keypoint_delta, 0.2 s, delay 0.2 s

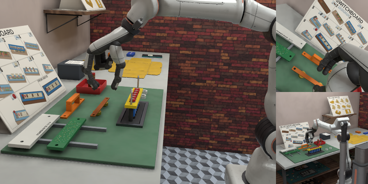R -100 261 895, 2 100 0, -99 2 14, 41, tips 21 35 176, 34 98 178, 9 98 178, -14 57 94, -30 56 84. Base. Camera 368, 1 30 95, 100 -4 0

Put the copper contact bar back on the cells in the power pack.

R487546502496501500496499501t500500500l501499499
